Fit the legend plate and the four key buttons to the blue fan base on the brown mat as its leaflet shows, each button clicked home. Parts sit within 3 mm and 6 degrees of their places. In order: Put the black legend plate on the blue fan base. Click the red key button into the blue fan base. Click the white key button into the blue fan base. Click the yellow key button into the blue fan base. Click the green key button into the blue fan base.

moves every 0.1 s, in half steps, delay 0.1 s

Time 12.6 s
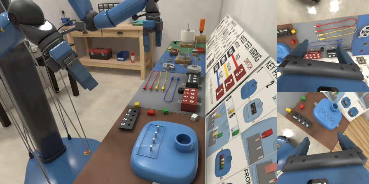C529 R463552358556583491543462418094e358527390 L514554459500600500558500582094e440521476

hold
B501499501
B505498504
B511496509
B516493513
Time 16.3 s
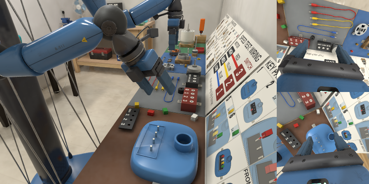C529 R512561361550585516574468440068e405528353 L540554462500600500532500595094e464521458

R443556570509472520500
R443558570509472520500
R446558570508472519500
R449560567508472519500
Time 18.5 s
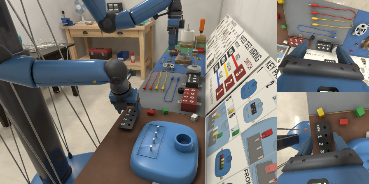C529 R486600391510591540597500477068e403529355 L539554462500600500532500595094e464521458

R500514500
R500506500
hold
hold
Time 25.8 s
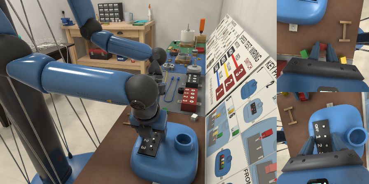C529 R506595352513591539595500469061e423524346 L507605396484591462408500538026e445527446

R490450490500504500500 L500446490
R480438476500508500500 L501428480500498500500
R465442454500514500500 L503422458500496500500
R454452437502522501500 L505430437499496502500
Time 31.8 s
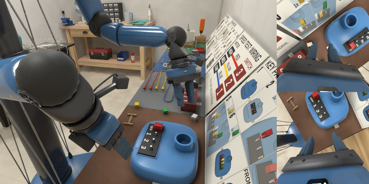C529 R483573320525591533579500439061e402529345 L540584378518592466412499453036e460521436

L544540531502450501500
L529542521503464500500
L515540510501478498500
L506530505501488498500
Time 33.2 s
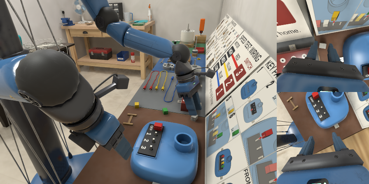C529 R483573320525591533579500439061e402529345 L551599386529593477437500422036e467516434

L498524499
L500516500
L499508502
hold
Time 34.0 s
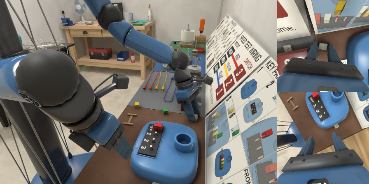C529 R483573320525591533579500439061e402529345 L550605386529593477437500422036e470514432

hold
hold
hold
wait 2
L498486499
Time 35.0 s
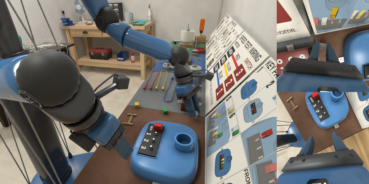C529 R483573320525591533579500439061e402529345 L549598385529593476435500424026e466517434

L458436466500550500500
L444454455500556500500
L436470448500558500500
L432484445499558502500
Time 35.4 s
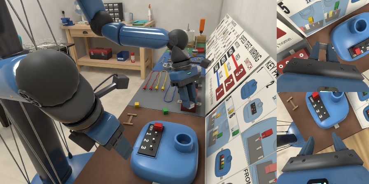C529 R483573320525591533579500439061e402529345 L540585378519593468413500450026e460520435

L430494443499558502500
L428500442500558500500
L429502445500558500500
L433504449499554502500
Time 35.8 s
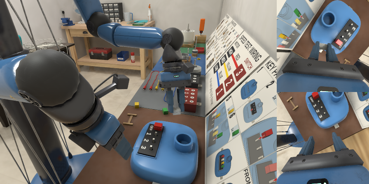C529 R483573320525591533579500439061e402529345 L525583365503593463400500493026e458520432

L442506453499546502500
L453510462500534500500
L463514473500520500500
L475514483500508500500
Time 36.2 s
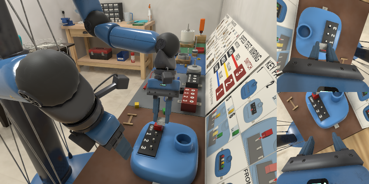C529 R483573320525591533579500439061e402529345 L512585355490593464404500528026e458519427

L488512490500502500500
hold
L498500499
hold
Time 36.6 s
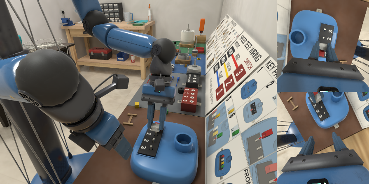C529 R483573320525591533579500439061e402529345 L509587352488593465405500532026e457518426

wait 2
L500504503
L500510503
L500514500
L500512500
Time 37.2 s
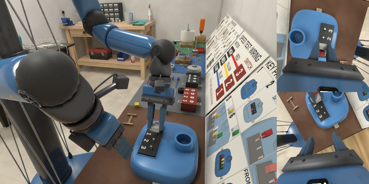C529 R483573320525591533579500439061e402529345 L508588352488593465405500532026e457518426

L500512500
L500510500
L500506500
hold
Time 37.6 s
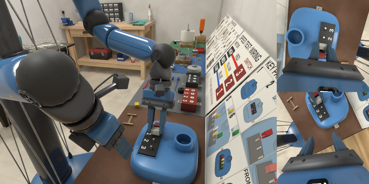C529 R483573320525591533579500439061e402529345 L509591352488593465405500532026e458518425

hold
hold
L499506502
L499512502
L500512500
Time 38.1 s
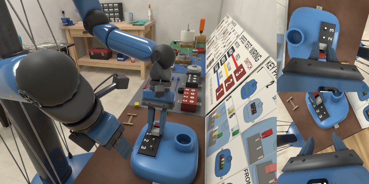C529 R483573320525591533579500439061e402529345 L509592352488593465405500532026e458518425

L499512502
L497514500
L497512500
L497504500
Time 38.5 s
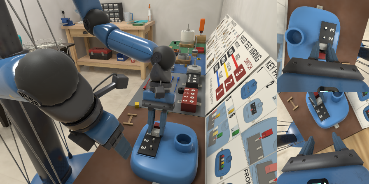C529 R483573320525591533579500439061e402528345 L509593352488593464405500532026e459517425

L497496500
L497494500
hold
hold
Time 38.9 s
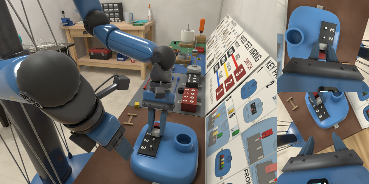C529 R484573320525591533579500439061e402529345 L509593352488593465405500532026e458518425

hold
L499496502500500500516
L500498500
hold
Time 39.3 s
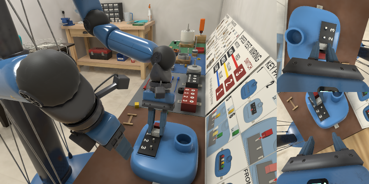C529 R484573320525591533579500439061e402529345 L509593352488593465405500531026e458518425

hold
hold
hold
hold
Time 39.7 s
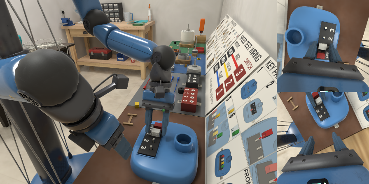C529 R483573320525591533579500439061e402529345 L509592352488593465405500531042e458518425

hold
hold
L499486502
L498470506
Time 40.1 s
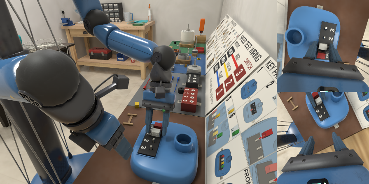C529 R483573320525591533579500439061e402529345 L509592352488593465405500531042e458518425

L493462528504508498500
L485460550510518498500
L481470567516530493500
L481484577523542488500
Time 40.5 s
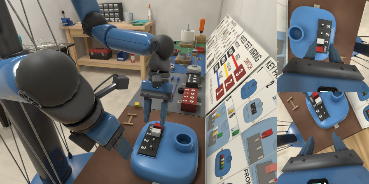C529 R483573320525591533579500439061e402529345 L507585358487594469407500537042e455520429

L479492580528548484500
L477498582528550481500
L477500582525550479500
L477500582520550478500
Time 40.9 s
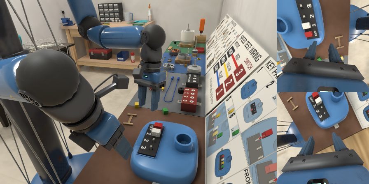C529 R483573320525591533579500439061e402529345 L503582376492599490425501567042e448524435

L476500584519550477500
L477504582519550474500
L479510580515548471500
L478518578511548470500
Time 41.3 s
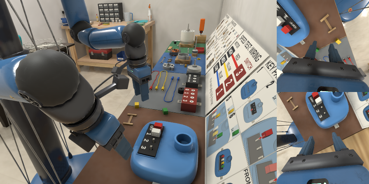C529 R483573320525591533579500439061e402529345 L498582394510599504456501590042e434529446

L481532567507546472500
L486542556506540474500
L490544538504528480500
L494542521502518488500
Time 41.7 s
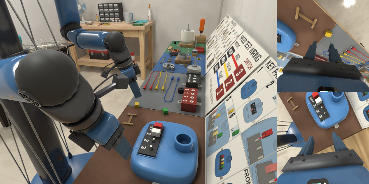C529 R483573320525591533579500439061e402529345 L494589409533594503489500599042e417529462

L498534509
L499522504
L499510502
hold
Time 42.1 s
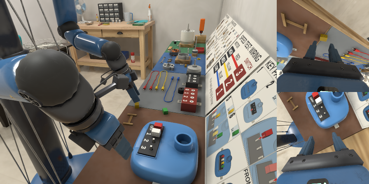C529 R483573320525591533579500439061e402529345 L493596412538593501498500600042e413528466

hold
hold
hold
hold
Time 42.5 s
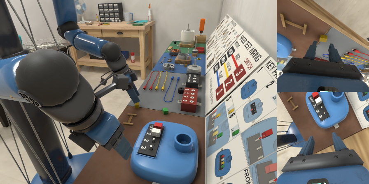C529 R483573320525591533579500439061e402529345 L493597412538593501497500600042e413528466

L501510498500502500500
L503520500
L503528500
L503530500
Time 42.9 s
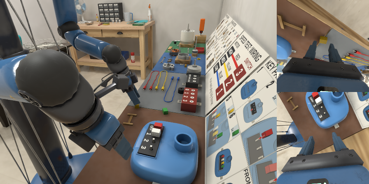C529 R483573320525591533579500439061e402529345 L493600412538593501498500600042e414528465

L503524500
L500516500
L500508500
hold
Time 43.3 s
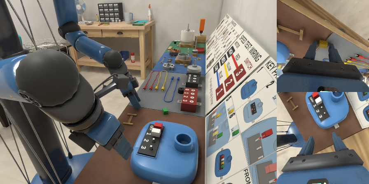C529 R483573320525591533579500439061e402529345 L494605412538593501498500600042e415529464

hold
L499500502498500499472
hold
hold
hold
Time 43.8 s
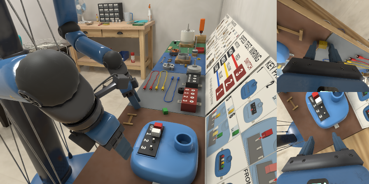C529 R483573320525591533579500439061e402529345 L494605412538592500498501600042e415529464

hold
hold
hold
hold
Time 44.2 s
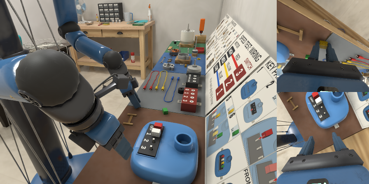C529 R483573320525591533579500439061e402529345 L494605412538592500498501600026e415529464

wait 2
L500486497
L501468496500502500500
L503448490500510500500
L504436483500518500500
L505436471500534500500
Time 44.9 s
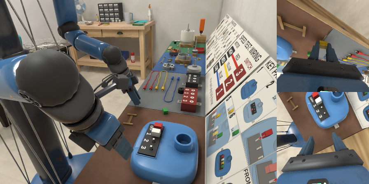C529 R483573320525591533579500439061e402529345 L494598411538592499502501600026e414529465

L508444458500550500500
L512456448500556500500
L513466439500558500500
L513478433500558500500
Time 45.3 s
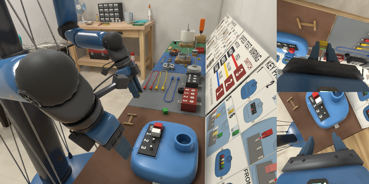C529 R483573320525591533579500439061e402529345 L495586402536592486535500594026e415529464

L513488430500558500500
L511496429500558500500
L511498429500556500500
L513498430500556500500
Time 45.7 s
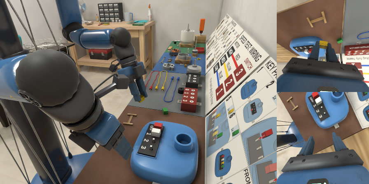C529 R483573320525591533579500439061e402529345 L498583387526592472572500569026e423530456

L513498430500558500500
L513498430500558500500
L511498432500558500500
L511500432498558499500
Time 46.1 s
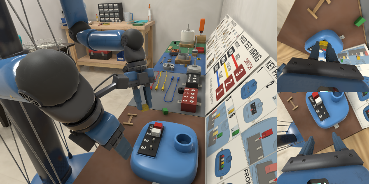C529 R483573320525591533579500439061e402529345 L501583371512593464595500531026e435529446

L511502432497556500500
L513502433500554500500
L512504435500552500500
L508510445500538500500
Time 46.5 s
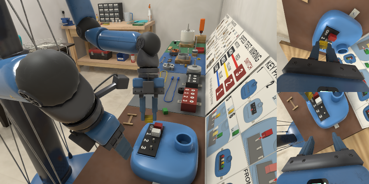C529 R483573320525591533579500439061e402529345 L504583356495592462599500488026e448524433

L508512458500522500500
L505512471
L503512484498502499500
hold
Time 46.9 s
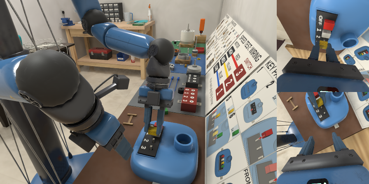C529 R483573320525591533579500439061e402529345 L506586345487592464595501468026e457517422

hold
hold
L500500500
hold
